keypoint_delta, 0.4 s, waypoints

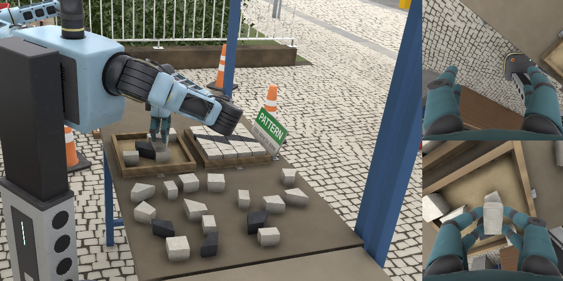R -127 708 1476, 0 100 0, -10 0 -100, 27, tips 19 -20 130, 19 23 131, -19 22 131, -19 -21 131. L -500 557 1769, 0 100 0, 80 0 -60, 112, tips 19 66 131, 19 -66 131, -19 -66 131, -19 66 131. Base. Camera 1646, 3 44 90, 100 -7 0

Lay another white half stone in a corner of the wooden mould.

R376501596487499486512500517t500514495i500477491m500479491r500522491 L500500500 B500500500
